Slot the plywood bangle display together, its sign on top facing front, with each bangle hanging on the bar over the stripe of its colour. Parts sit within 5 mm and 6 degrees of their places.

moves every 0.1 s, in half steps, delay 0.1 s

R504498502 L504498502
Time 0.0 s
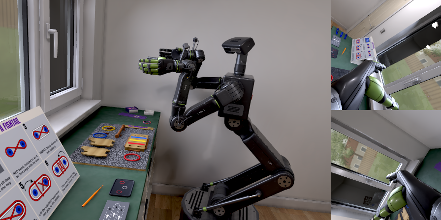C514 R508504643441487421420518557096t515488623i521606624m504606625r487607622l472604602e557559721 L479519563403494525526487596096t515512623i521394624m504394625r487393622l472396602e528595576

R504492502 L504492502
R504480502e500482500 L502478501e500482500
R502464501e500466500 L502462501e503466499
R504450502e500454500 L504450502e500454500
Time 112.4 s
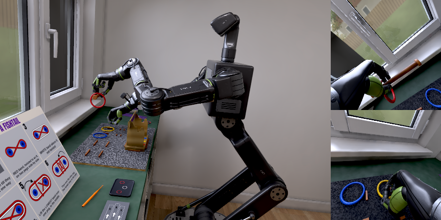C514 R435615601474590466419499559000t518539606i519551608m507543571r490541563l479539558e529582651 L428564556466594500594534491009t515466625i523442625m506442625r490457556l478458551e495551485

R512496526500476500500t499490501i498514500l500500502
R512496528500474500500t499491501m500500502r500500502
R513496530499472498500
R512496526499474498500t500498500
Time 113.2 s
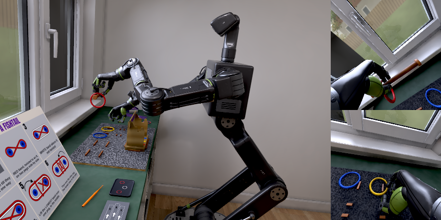C514 R439615611487591459405500531011t517528607i517566608m506543574r490540566l479539560e535576664 L428564556466594500594534491009t515466625i523442625m506442625r490457556l478458551e495551485

hold
R497512484501500502500
R492528471501500504500
R489536463501502504500
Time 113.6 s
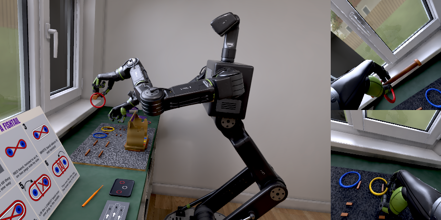C514 R438616610487590460405500530011t517528607i517566608m506543574r490540566l479539560e534576663 L428564556466594500594534491009t515466625i523442625m506442625r490457556l478458551e494551485

R490534465501502504500
R495528476
R499522488
R501518496
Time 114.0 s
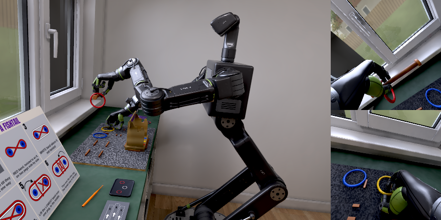C514 R436624603484590460405497531011t517528607i517566608m506543574r490540566l479539560e533582656 L428564556466594500594534491009t515466625i523442625m506442625r490457556l478458551e494551485

R501516498
R502510499
R502508499500500500500
R502508499t500505500i501495500
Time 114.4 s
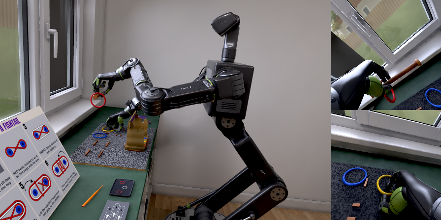C514 R436626603484590460405497531011t518529606i517566608m506543574r490540566l479539560e533582656 L428564556466594500594534491009t515466625i523442625m506442625r490457556l478458551e494551486

hold
Ri501495500
Rt499498501i500495500
Ri500495500
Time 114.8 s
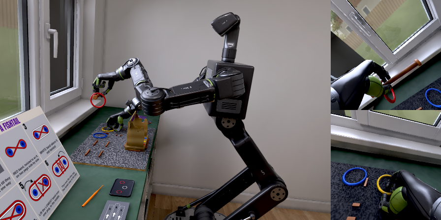C514 R436626603484590460405497531006t519531606i518560608m506543574r490541566l479539560e533582656 L428564556466594500594534491009t515466625i523442625m506442625r490457556l478458551e495551486

Ri500495500
Ri501495500
Ri501495500
Rt499500501i500500499
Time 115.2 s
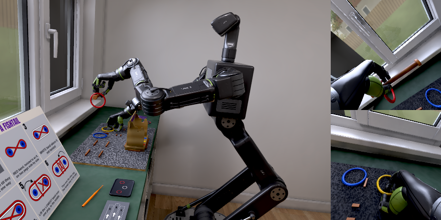C514 R435626603483590460405497531004t519530606i519555608m506543574r490540566l479539560e533582656 L428564556466594500594534491009t515466625i523442625m506442625r490457556l478458551e494551486

Rt499502500i500499499m500500499r500500499l500500499
Rt499503499i500499498m500500497r500500497l501500497
Rt499504499i500497499
Rm500500497r500500497l501501497
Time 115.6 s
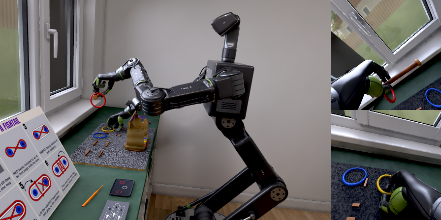C514 R436626603484590460405497531001t519532605i519552606m506543571r490540563l479539557e533582656 L428564556466594500594534491009t515466625i523442625m506442625r490457556l478458551e494551486

Rt499503499m500500497r500500497l500500497
Rm500500497
Rm500500497r499500497l500500498
Ri500498499m500500497l500501498
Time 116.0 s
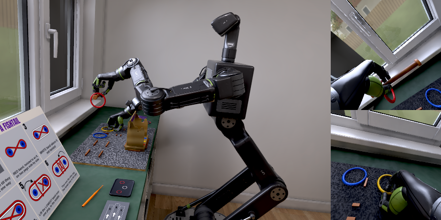C514 R436626603484590460405497531000t519533606i519552607m506544567r490540560l479540554e533582656 L428564556466594500594534491009t515466625i523442625m506442625r490457556l478458551e494551486

Rm500500497r500501498
R502502499m500501498r500501498l500501499
R502492499l500501499
R502480499
R502466499t498500499i500498499r500501499e493484510
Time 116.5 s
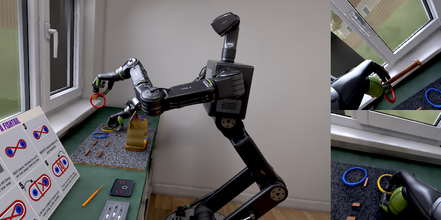C514 R436626603484590460405497531000t519533606i519552607m506545565r490541558l478541552e533582656 L428564556466594500594534491009t515466625i523442625m506442625r490457556l478458551e494551486

R501458498t498499500i500499499m500500501r500501501l501500501
R501454498t499499500m500499502
R501462498t500501500i500498499r500500502l500499502
R502480499m500500502
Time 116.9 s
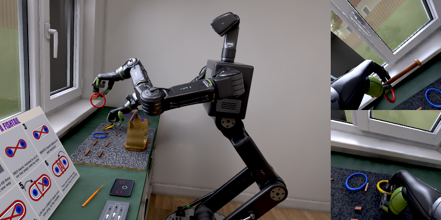C514 R436617603484590460405497531001t517532606i519552607m506544566r490542559l479541553e532579658 L428564556466594500594534491009t515466625i523442625m506442625r490457556l478458551e495551485

Rr500499501
hold
hold
R500484500494508500500t501501500
R498468501485516500500
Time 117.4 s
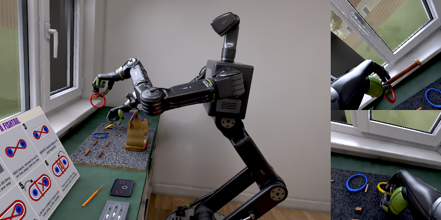C514 R436616603484590460405497531000t518533606i519552607m506544568r490541560l478540554e531579658 L428564556466594500594534491009t515466625i523442625m506442625r490457556l478458551e495551485

R498452501477522500500
R498442501471528500500
R499438502469530501500t500501499i501497499
R500436500469530501500
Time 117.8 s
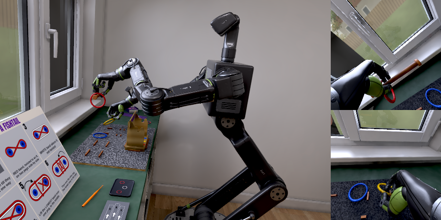C514 R434605603475581447413505548000t519533607i519552607m506544568r490541560l478540554e533580658 L428564556466594500594534491009t515466625i523442625m506442625r490457556l478458551e495551485

R498438501471530500500e497502497
R498438499469530501500
R498438499469530501500
R499440498471530500500
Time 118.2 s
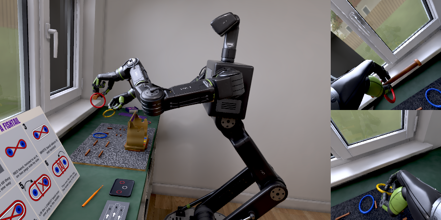C514 R434593603464569438424516562000t519533606i520552608m506544568r490541560l478540554e532580658 L428564556466594500594534491009t515466625i523442625m506442625r490457556l478458551e495551485

R499440498471530500500
R499440498469530501500
R498440499470530503500
R499440496471528502500e481502476
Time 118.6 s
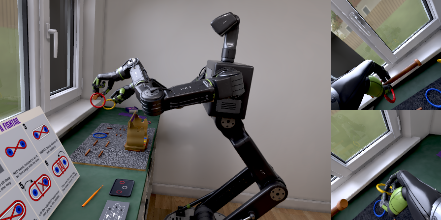C514 R432578603447552433441534573000t519533607i520552608m506544568r490541560l478540554e530583652 L428564556466594500594534491009t515466625i523442625m506442625r490457556l478458551e494551485

R499440496471530500500e476498474
R499440498471530500500
R499440496471528500500
R499440490471528502500
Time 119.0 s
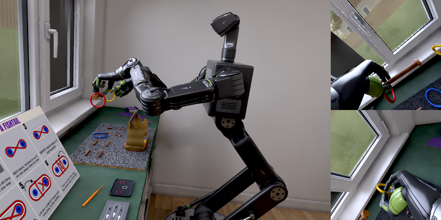C514 R431565603432537437458551575000t519533607i520552608m506544568r490541560l478540554e525583646 L428564556466594500594534491009t515466625i523442625m506442625r490457556l478458551e494551486

R499454469480522502500
R500470448487514499500
R500482444494506500500
R501492452e483494471
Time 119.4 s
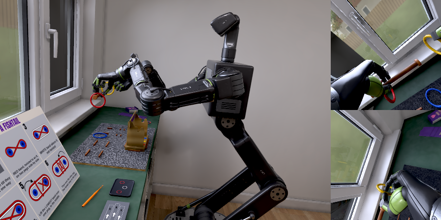C514 R431556596424528442468561572000t519533607i520552608m506544568r490541560l478540554e518582635 L428564556466594500594534491009t515466625i523442625m506442625r490457556l478458551e494551486

R502498470e492496488
hold
hold
hold
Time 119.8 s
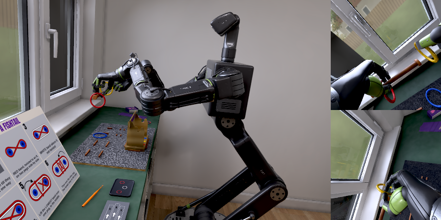C514 R430556591423528442468561572000t519533607i520552608m506544568r490541560l478540554e517581633 L428564556466594500594534491009t515466625i523442625m506442625r490457556l478458551e495551485

R511500495
R519502486
R517502479
R509500474
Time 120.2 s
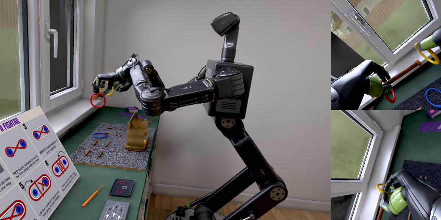C514 R432556589423528442468561572000t519533607i520552608m506544568r490541560l478540554e518582633 L428564556466594500594534491009t515466625i523442625m506442625r490457556l478458551e495551485

R504498472
R501498468
R501498468
R501496468
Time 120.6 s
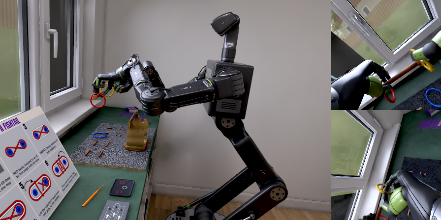C514 R433557583424528442468561572000t519533607i520552608m506544568r490541560l478540554e516583628 L428564556466594500594534491009t515466625i523442625m506442625r490457556l478458551e495551485

R501496466499500502500e491496482
R502500462499500504500e495500483
R505512459497500511500e512516484
R509524458493498521500e530534489
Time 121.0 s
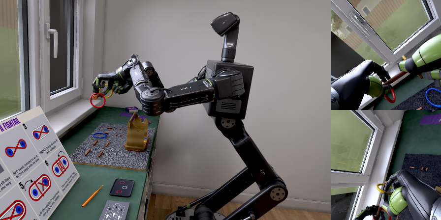C514 R433557575423526442466561572000t519533607i520552608m506544568r490541560l478540554e516583624 L428564556466594500594534491009t515466625i523442625m506442625r490457556l478458551e495551485

R511528457491498526500e538540493
R507526460491498526500
R500518465493498525500
R493514469494498523500
